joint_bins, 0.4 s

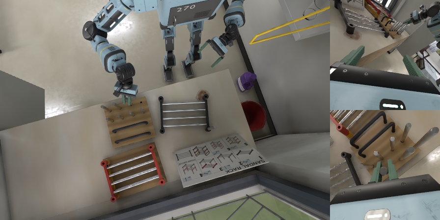R joints 20 58 -7 120 35 -85 52, 453 -457 160, 50 -24 -84, -43 -90 0, 17. L joints -14 21 -18 131 -115 39 -35, 286 52 114, 50 -83 -24, -74 -56 37, 110. Torso joints 491. Base. Camera 708 -294 1190, -16 3 -99, 22 97 -1

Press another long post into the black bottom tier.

166 108 94 146 126 104 117 0 128 128 128 128 128 128 128 255 128 128 128 128
